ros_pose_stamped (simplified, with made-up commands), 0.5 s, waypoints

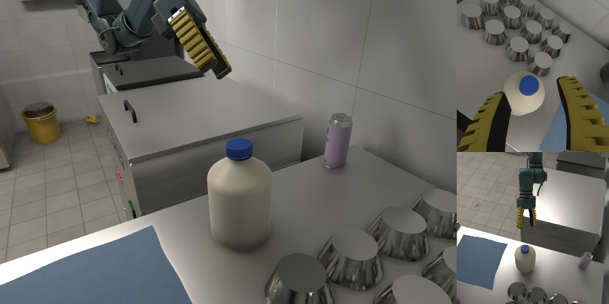R 432 101 306, 65 24 -72, 67 -62 40, 59. Base. Camera 903 -94 439, -79 36 -49, 43 90 -3
pose: {position: {x: 0.4320, y: 0.1007, z: 0.3064}, orientation: {x: 0.820, y: 0.431, z: 0.374, w: 0.049}}
gripper: {position: 0.0589}
base: {forward: 0.0000, left: 0.0000, turn_left: 0.000}

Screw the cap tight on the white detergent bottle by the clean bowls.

pose: {position: {x: 0.4285, y: 0.1003, z: 0.3073}, orientation: {x: 0.816, y: 0.432, z: 0.382, w: 0.049}}
gripper: {position: 0.0582}
base: {forward: 0.0000, left: -0.0002, turn_left: 0.000}
